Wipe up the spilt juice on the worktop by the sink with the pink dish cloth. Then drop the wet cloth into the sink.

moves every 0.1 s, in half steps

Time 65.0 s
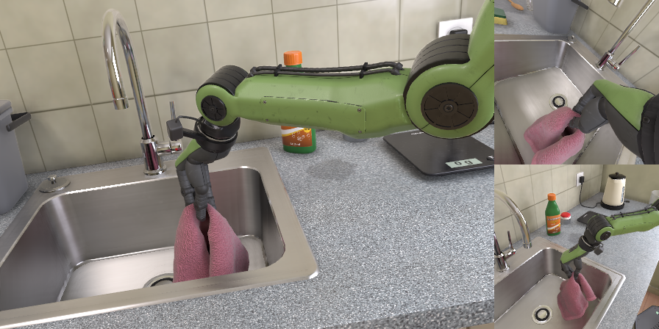C524 R470586411496598483446512583000t515537625i521551626m503549624r488547621e553531368

hold
hold
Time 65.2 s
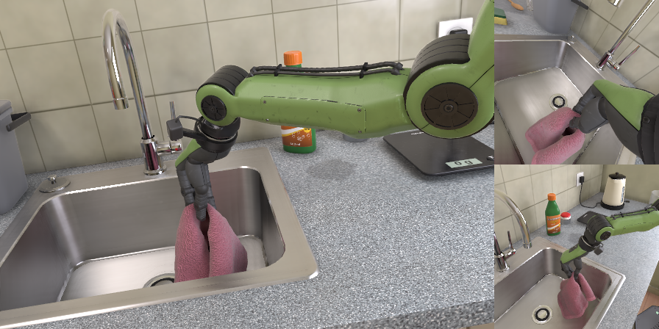C524 R470586411496598483446512583000t515537625i521551626m503549624r488547621e553531368

hold
hold
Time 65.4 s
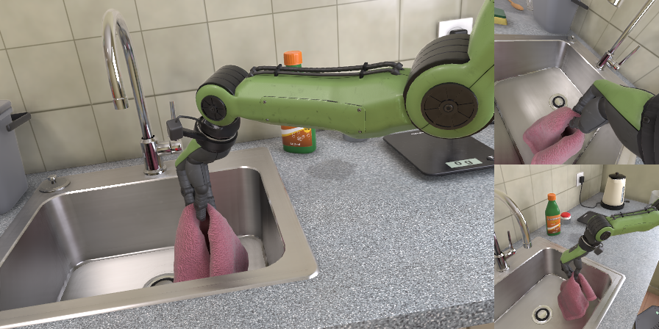C524 R470586411496598483446512583000t515537625i521551626m503549624r488547621e553531368

Rt506542475i497474486m502491494r500502500
Rt503523490i499490495m501501498r499509501
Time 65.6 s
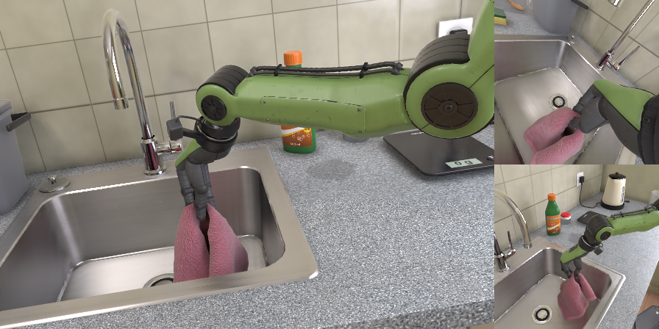C524 R470586411496598483446512583000t515537625i521552626m504550624r487548621e553531368

Rt500499498i500510500m501513500r500514500
Rt500489500i499514500m500515501r500518501
